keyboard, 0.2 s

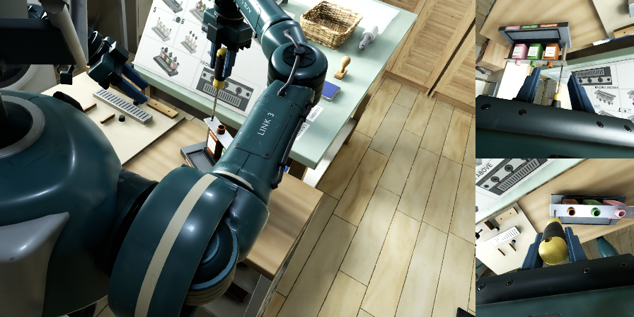R 36 463 784, -1 100 2, 71 2 -70, 33. L -136 515 721, 71 70 10, -14 0 99, 45. Base. Camera 1536, 11 69 72, 99 -16 0

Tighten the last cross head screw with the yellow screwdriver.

R> a1 e25 x33
